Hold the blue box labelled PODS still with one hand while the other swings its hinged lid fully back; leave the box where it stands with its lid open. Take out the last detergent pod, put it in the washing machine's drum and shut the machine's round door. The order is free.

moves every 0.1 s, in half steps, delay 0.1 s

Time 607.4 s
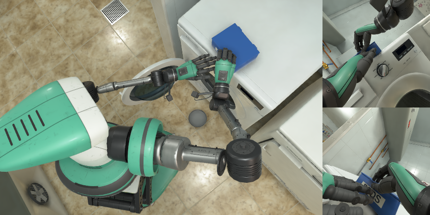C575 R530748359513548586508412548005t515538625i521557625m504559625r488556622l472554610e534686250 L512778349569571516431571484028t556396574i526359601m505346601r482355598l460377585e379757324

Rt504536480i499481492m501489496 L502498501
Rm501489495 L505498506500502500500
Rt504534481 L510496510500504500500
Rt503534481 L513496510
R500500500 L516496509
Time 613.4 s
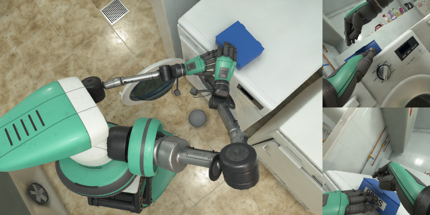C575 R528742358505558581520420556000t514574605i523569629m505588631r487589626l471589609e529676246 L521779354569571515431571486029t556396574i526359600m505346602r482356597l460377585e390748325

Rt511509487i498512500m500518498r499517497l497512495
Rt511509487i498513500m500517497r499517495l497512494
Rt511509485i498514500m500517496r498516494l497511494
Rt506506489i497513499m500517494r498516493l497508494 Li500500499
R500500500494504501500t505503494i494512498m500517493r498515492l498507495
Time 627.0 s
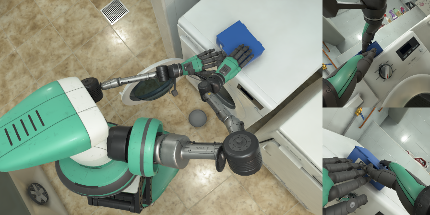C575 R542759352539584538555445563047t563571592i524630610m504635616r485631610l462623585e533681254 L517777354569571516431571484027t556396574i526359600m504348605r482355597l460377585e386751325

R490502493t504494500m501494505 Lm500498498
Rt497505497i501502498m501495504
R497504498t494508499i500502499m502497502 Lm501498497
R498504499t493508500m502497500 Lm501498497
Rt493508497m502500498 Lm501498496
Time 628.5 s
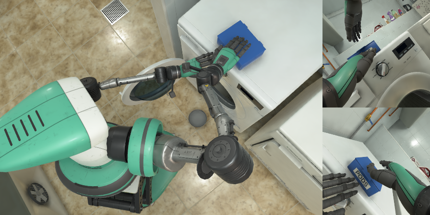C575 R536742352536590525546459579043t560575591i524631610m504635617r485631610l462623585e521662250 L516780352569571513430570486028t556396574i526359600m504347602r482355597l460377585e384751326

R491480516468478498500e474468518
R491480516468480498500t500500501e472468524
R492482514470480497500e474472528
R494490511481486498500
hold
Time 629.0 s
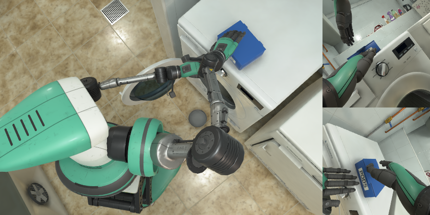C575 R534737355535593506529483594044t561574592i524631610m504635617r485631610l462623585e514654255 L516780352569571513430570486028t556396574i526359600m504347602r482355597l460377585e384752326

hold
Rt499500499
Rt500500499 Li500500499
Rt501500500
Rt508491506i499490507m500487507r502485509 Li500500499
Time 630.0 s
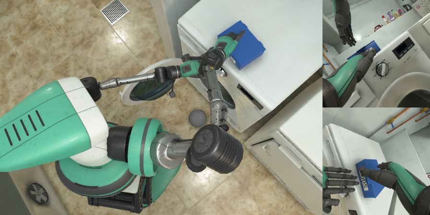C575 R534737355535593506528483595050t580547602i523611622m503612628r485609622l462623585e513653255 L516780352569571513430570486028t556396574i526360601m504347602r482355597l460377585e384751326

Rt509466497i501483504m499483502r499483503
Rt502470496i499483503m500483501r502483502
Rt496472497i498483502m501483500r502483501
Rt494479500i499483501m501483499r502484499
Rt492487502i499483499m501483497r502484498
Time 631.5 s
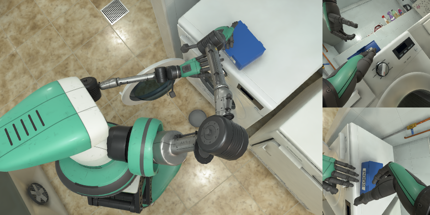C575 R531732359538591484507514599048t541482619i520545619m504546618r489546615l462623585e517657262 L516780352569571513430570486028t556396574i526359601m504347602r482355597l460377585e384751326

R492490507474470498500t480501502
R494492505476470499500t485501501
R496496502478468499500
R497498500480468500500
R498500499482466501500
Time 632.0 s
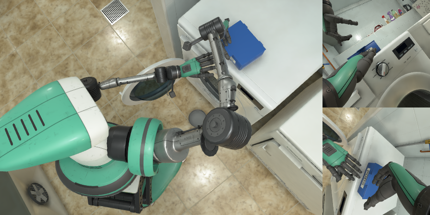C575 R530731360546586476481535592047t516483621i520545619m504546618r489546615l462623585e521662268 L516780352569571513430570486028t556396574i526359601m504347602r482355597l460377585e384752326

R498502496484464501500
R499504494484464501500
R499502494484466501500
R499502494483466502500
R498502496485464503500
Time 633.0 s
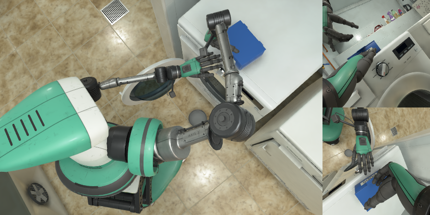C575 R530732358557581486433556549047t515483621i520545619m504546618r489546615l462623585e525668273 L516780352569571513430570486028t556396574i527359601m504347602r482355597l460377585e384751326

R499508494490464503500
R498508493490464503500
R499510492490464503500
R498510493492462504500
R499512494492462504500
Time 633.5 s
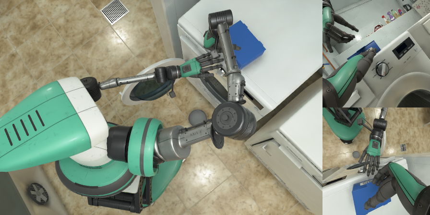C575 R530735357558581498420557520047t515483621i520545619m504546618r489546615l462623585e527672275 L516780352569571513430570486028t556396574i527359600m504347602r482355597l460377585e384751326

R499512494491464506500
R499512494492464507500
R498510493494462505500
R499512492494462505500
R499512492492462504500
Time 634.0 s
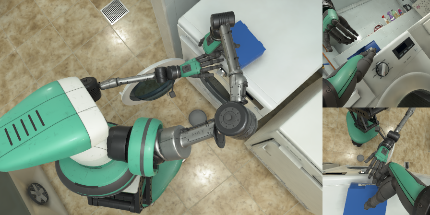C575 R529738356553584512417554488047t515483621i520545619m504546618r489546615l462623585e529675275 L516780352569571513430570486028t556396574i527359600m504347602r482355597l460377585e384751326

R499514494492464504500
R500510497495472504500
R501506498498486503500
hold
hold
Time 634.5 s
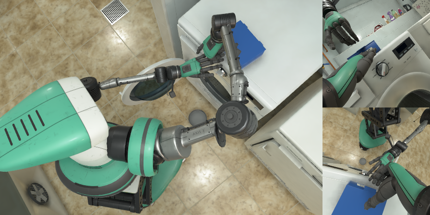C575 R529741356546586520420550467047t515483621i520545619m504546618r489546615l462623585e530677276 L516780352569571513430570486028t556396574i527359600m504347602r482355597l460377585e384751326

hold
R501514498498494499500
R504530498498488496500e498500506
R507546498498482496500
R508552499497478498500
R512546501497482498500
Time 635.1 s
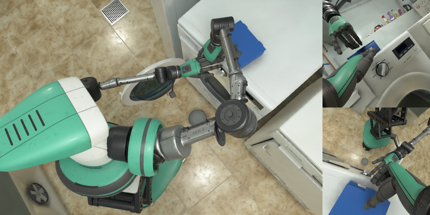C575 R530748355546586523425551458047t515483621i520545619m504546618r489546615l462623585e530678277 L516780352569571513430570486028t556396574i527359600m504347602r482355597l460377585e384752326

R516532505498486499500
R517514508
R516504509500498500500
R514498511
R513498510
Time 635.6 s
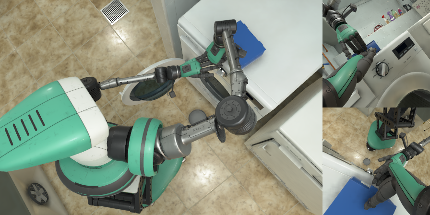C575 R534753357545586526429551452047t515483621i520545619m504546618r489546615l462623585e530680280 L516780352569571513430570486028t556396574i527359600m504347602r482355597l460377585e384752326

R516496509
R514498508
R509498504
hold
hold
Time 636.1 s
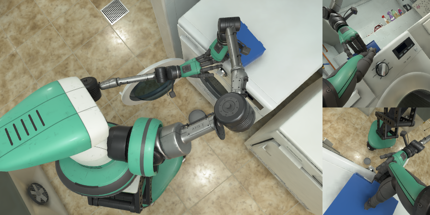C575 R537753359545586526429551452047t515483621i520545619m504546618r489546615l462623585e529680282 L516780352569571513430570486028t556396574i527359600m504347602r482355597l460377585e384752326

R500500500
hold
R503494502495500504500
R502490504490500507500 Li500500499
R500492503492500507500
Ri501500500 Li500500499
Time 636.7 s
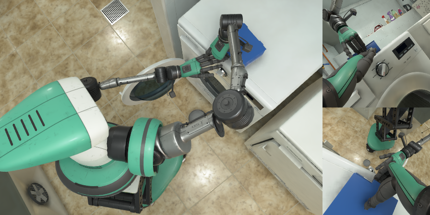C575 R537752360542588522427547450047t515483621i520545620m504546618r489546615l462623585e528680284 L516780352569571513430570486028t556396574i526360601m504347602r482355597l460377585e384752326

Li500496495
hold
R500500500t500513503i499495496m501494494r501493494
Rt498524504m501492493r501491492
Rt498532504i499495496m501493493r501492493
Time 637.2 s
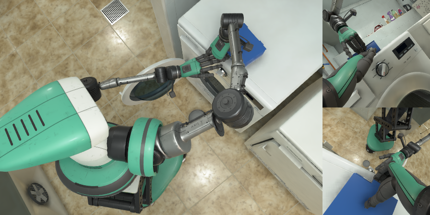C575 R537752360541588522427546450039t515489623i520543618m505543615r490543612l462623585e528680285 L516780352569571513430570486028t556396574i526360601m504347602r482355597l460377585e384752326

Rt497539502i500496496m500492492r501491491
Rt494540500i500495496m500489490
Rt491541499i500496496m499489489
R498502499498500503500t490541498m499489489
Rt489540498
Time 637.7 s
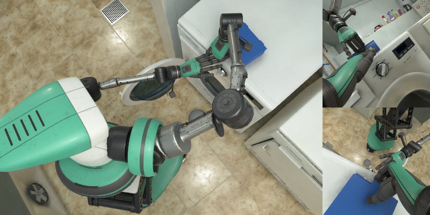C575 R538751360543587522428548450032t513494624i520541615m505541612r489541610l462623585e528680285 L516780352569571513430570486028t556396574i526360601m504347602r482355597l460377585e384752326

hold
L500500500
hold
hold
R486506492 L502496501500498500500
R477504485 L502490501
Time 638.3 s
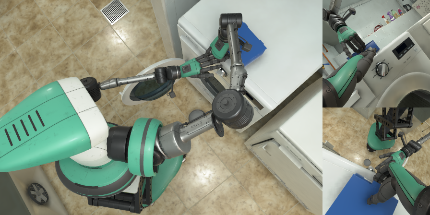C575 R538751360544587522428549451031t510495624i520541615m505541612r489541610l462623585e528680285 L516780352569571514430570486028t556396574i526360601m504347602r482355597l460377585e384752326

R470504480t503537500 L502488501500496500500
R473504479t506537500 L500490503
R483504487t508536500 L500494500
R493504492 L500496500501498498500
hold
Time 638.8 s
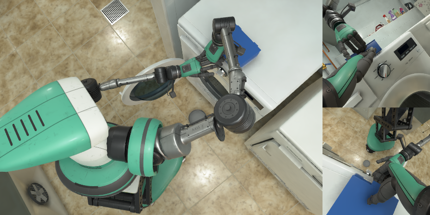C575 R532751357544587523429549450031t511495624i520540614m505541612r489541610l462623585e529679281 L516778352569571515431571485028t556396574i526360601m504347602r482355597l460377585e384753325

hold
L506500502
R498502496 L511500506
R498496496 L512500507498500503500
R496490495494500511500 L511502506496500505500
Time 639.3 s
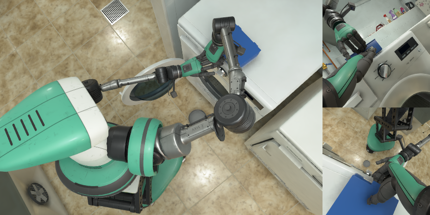C575 R532751356544587523429549450030t511495624i520540614m505540611r490540609l462623585e529679281 L517778353569570516431571484028t556396574i526359601m505346602r483354597l460377585e385753324

R493486492 L510504507494500508500
R489484491494500511500t502536500 L510506507494500511500r498503503
R486480492494502511500t500536499 L511506509493500512500m496504504
R484480491494500511500t498536499 L511508509492500514500r496505506
R486480492t497535499 L510510507489500514500m494505506r495505506
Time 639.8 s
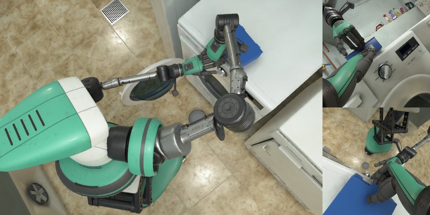C575 R532748356540590520426544449025t513499625i520540614m505538611r490538608l462623585e529679282 L518778354569571515431570484030t556396574i526359601m508342596r484352593l460377585e387751325

R494484495497500508500t497526497 L508506503490500513500m494504505r498504504
Rt502507499 Lm498503504r501500500
Rt504504500
L500498500m501502503
Lm501499500
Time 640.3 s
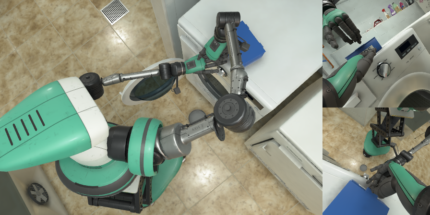C575 R530745355536591518425540448000t514529624i520538612m504532603r491533602l462623585e529679281 L519779355564576512426565481027t556396574i526359601m502349604r482355598l460377585e390745328

Rt501491500m501510509r499509508l502497504 Lm502498498
Rt500475500l504497504
Rt502474502l505497504 Lm501498497
Rt502480501l502496504 Lm500497496
Rt501486500l498488510 Lm500497496
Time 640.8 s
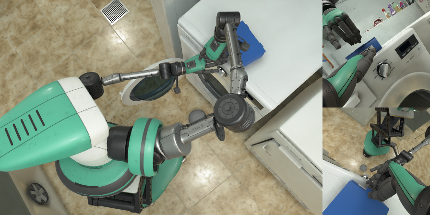C575 R530745355536591518425540448019t516506626i520538612m505541612r490542610l466620589e529679281 L520779355564576511426565481027t556396574i526359601m504349605r482355597l460377585e390744328

Rt499485498l495487510
Rt499487497l495487509
Rt499492498l499487507
Rl502487506
Rl504487505
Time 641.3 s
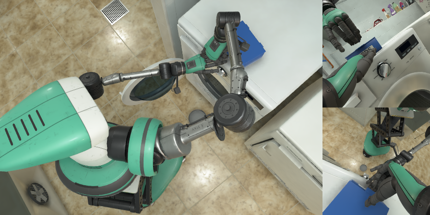C575 R530745355536591518425540448037t515488623i520538612m505542612r490542610l462600603e529679281 L520779355564576511426565481027t556396574i526359600m504349606r482355597l460377585e390744328

Rl504487504
Rl504487503
Rl504487502
Rl504488501 L498500496
R499506502504502495500l504489501 L490500487503498500500e485516496
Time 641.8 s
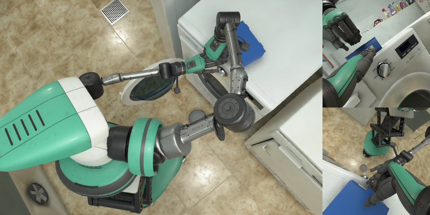C575 R530745355536591518425540448037t515488623i520538612m505542612r490542610l468580608e529679281 L520779355564576511426565481027t556396574i526359600m504349606r482355597l460377585e390744328

R499512502507506490500l503491501 L480500477506498499500e472536491
R498520503512510484500l502493500 L469504471505496496500e459556481
R498528506516512479500 L464510468505496494500e453566472
R497534508520514477500l501498500 L468514473504498491500e462558468
R500534507520514477500 L476514479504500491500e472542471
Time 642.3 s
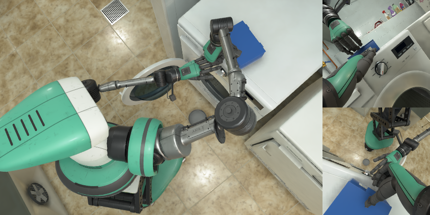C575 R531750356549584523427554458037t515488623i520538612m505542612r490542610l472568609e529679279 L513780348566574516429568482027t556396574i526359600m504349606r482355597l460377585e382755325

R500530507519512482500 L489510489502500494500e485522483
R502524507515510484500e497492498 L496504495e495508494
R508514509510506490500
R516502512
R520500510t500501500
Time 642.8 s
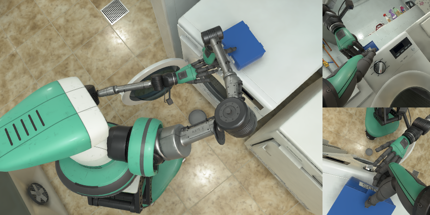C575 R532756359562573528432568472037t515487623i520538612m505542612r490542610l473567609e529677278 L511782346568571517431571483027t556396574i526359600m504349606r482355598l460377585e379760321

R520498510500500500500
R518498509
R516498509
R511498506t500504501
Rt500503501i500501500
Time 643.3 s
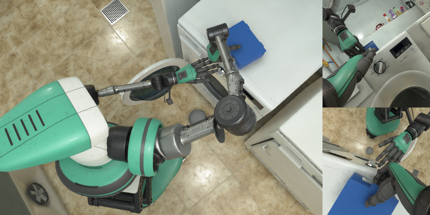C575 R537755361562573528432568472036t515488623i520538612m505542612r490542610l473567609e529678280 L511782347568571517431570483027t556396574i526359600m504349606r482355598l460377585e379760321

Rt500501500
Rt501506502i500501499
hold
R500498500498500503500t501505501i500499500
R500496500496500509500t501505500
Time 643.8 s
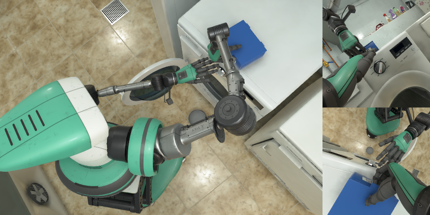C575 R537755361562573528432568472034t515491624i520539611m505542612r490542610l473567609e529678280 L511782346568571517431570483027t556396574i526359600m504349606r482355598l460377585e379760321

R500494500493500515500t501505500
R501492498491500518500t503505501
R501492498493500520500t504504502
R501494498493500520500t504504502 Li500500499
R503494500493500515500t504504501
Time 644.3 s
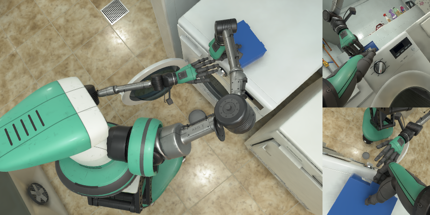C575 R537753361552582524424557469033t517492624i520538612m505542612r490542610l473567609e529680281 L511782347568571517431570483027t556396574i526359600m504349606r482355598l460377585e379760321

R503496500493500512500t503505500 L502498501i500500499
Ri500498497m500499500r500499499 L505496504i501496495
R501500498t504504501i500497496m500498499r500497498 L510492507
R496502492500496503500i500496495m500497498r500496498 L514488508
R491502486500492503500i500495494m500496497r500495497 L517486511
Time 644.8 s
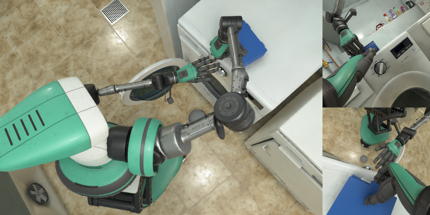C575 R537753361546586522421551466035t518491623i520539612m505542612r490542611l473567609e529681283 L512781348568571517431570483027t556396574i526360601m504349606r482355598l460377585e379759321

R486500482499490502500i500494495 L520486510
R486500482499490502500 L519490512
R486500482498492503500 L516494509
R489500484499492504500 L511496509
R493500490 L506498505
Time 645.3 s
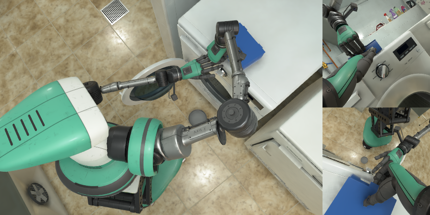C575 R534753357544586525424551460035t520488623i520537610m505539611r490539610l473567609e531681278 L517779350568571517431570483027t556396574i526360601m504349606r482355598l460377585e384755323

hold
R498500499499500502500
hold
R498502499500500500500 L498500499
R500506497506504489500 L491508496500502500500
